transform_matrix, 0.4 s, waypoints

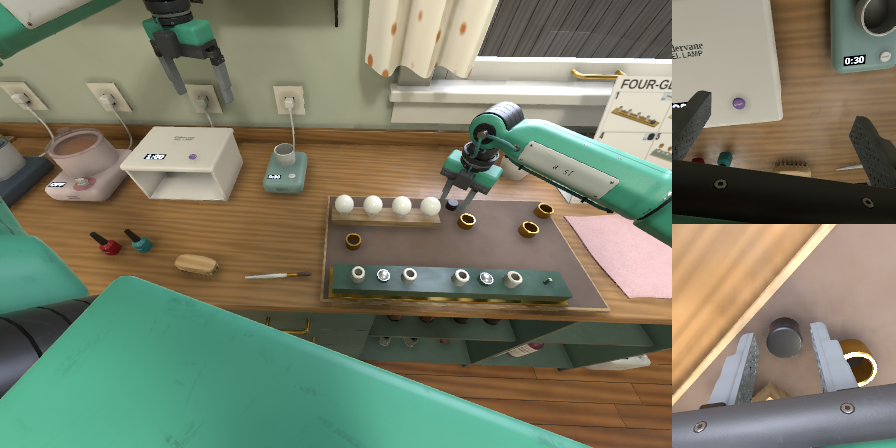R 641 -120 897, 0 1 -100, -36 -93 -1, 42. L 555 468 1119, 0 0 -100, 0 -100 0, 110. Base. Camera 126 26 1368, 58 20 -79, 32 -95 0
right matrix: 0.934 -0.357 0.003 0.641 -0.357 -0.934 0.005 -0.120 0.001 -0.006 -1.000 0.897; gripper: 0.042
left matrix: 1.000 0.000 -0.002 0.555 0.000 -1.000 -0.002 0.468 -0.002 0.002 -1.000 1.119; gripper: 0.110
base: 0.000 0.000 0.000

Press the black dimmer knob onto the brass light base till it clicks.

right matrix: 0.933 -0.360 0.005 0.642 -0.360 -0.933 0.000 -0.121 0.004 -0.002 -1.000 0.890
left matrix: 1.000 0.000 -0.003 0.555 0.000 -1.000 -0.001 0.468 -0.003 0.001 -1.000 1.119
